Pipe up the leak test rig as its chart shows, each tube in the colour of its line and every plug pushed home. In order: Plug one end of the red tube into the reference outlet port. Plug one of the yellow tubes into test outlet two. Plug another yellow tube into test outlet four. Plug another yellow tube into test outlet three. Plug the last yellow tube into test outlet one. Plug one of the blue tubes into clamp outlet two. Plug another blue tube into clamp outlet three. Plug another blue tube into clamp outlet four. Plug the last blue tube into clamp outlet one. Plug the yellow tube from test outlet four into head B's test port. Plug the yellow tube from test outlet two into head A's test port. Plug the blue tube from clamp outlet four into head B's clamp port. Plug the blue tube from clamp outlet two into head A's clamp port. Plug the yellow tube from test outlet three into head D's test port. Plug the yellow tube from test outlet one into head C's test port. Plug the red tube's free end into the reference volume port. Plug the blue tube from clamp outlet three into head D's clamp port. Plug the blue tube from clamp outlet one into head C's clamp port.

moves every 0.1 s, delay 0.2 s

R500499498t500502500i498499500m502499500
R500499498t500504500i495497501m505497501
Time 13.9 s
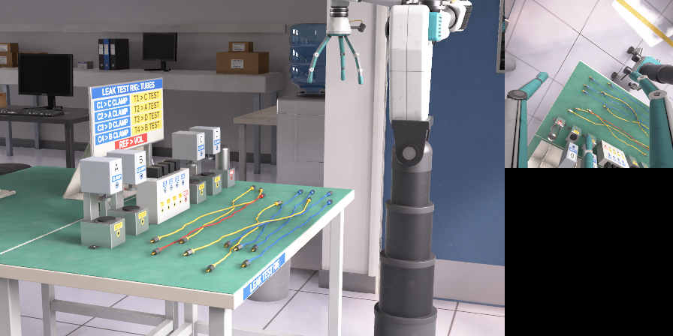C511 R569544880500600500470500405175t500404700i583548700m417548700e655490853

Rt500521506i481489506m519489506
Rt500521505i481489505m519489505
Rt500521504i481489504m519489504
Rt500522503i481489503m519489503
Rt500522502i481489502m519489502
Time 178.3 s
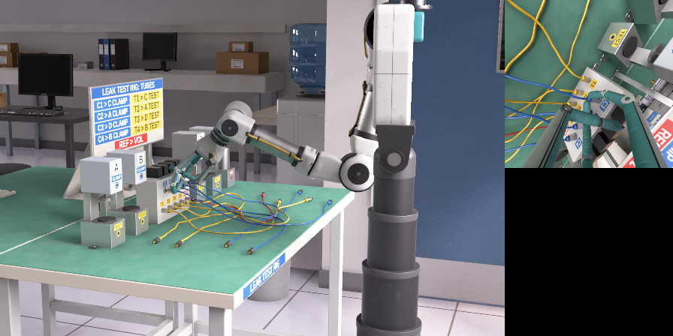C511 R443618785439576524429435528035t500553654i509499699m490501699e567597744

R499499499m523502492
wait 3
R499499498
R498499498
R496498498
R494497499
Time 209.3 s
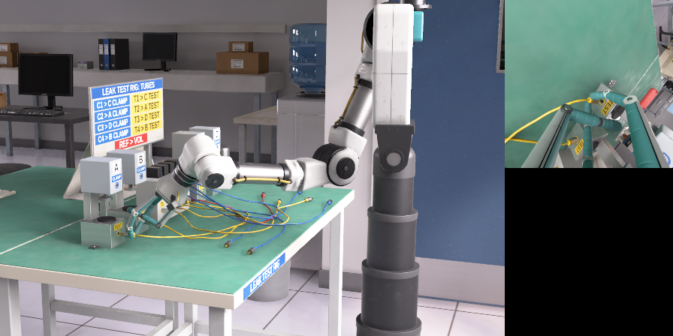C511 R422633721439576522429435526037t500553654i510503699m489504699e551589733

R496498501
R496498501
R497498500
R497498500
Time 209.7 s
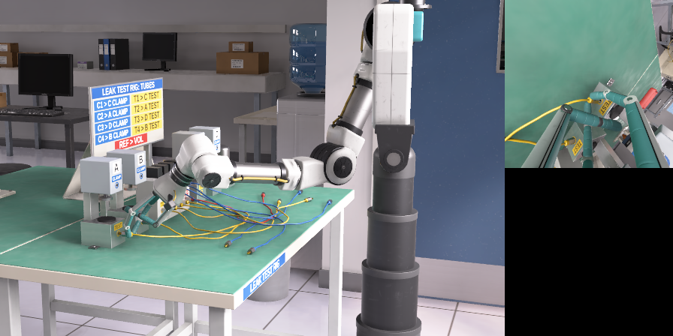C511 R420633721439576522429435526037t500553654i510503699m489503699e550589733

R497498500
hold
hold
R499499500
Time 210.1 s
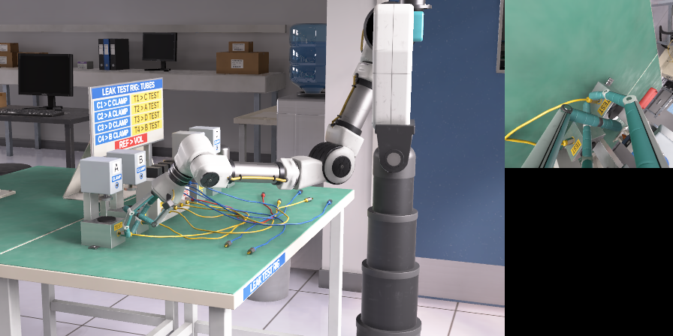C511 R419633722439576522429435526036t500553654i510501698m489501698e549588733

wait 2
Ri484499496m517499496
Ri481502495m520502495
Ri479504495m522503494
Ri478503493m523502492
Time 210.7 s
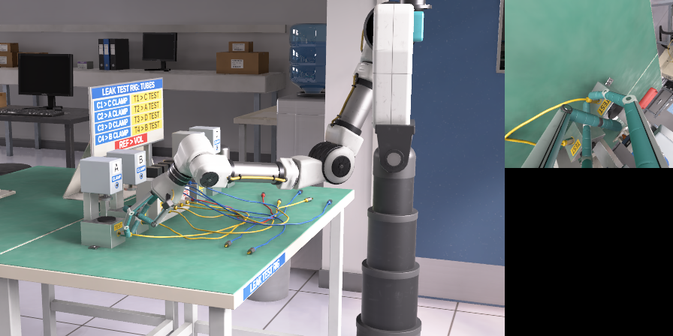C511 R419633722439576522429435526036t500553654i509500698m490501699e549588733

Ri477502492m523502492
Ri477502492m523502492
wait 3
R496498500
R493497501
R491497502
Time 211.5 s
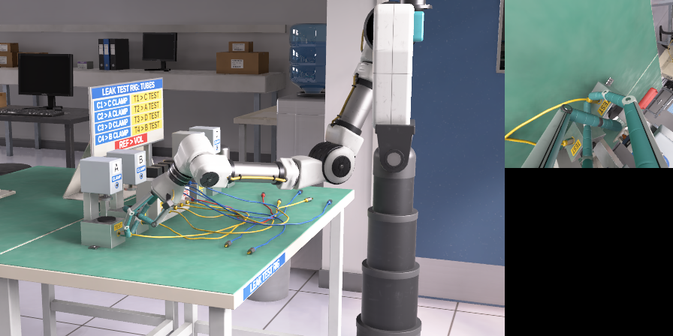C511 R419633722439576522429435526035t500553654i508501698m490502699e549588733

R491496502
R490496502i488499497m516498496
R489496503i482500495m520501495
R489497503i479504494m521503494
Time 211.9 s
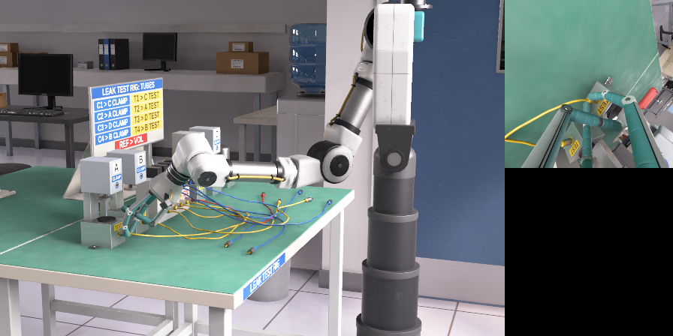C511 R418633722439576522428435527034t500553654i507500698m490500698e547588733

R490497503i479503494m522503493
Ri478503493m523502492
Ri478503493
hold
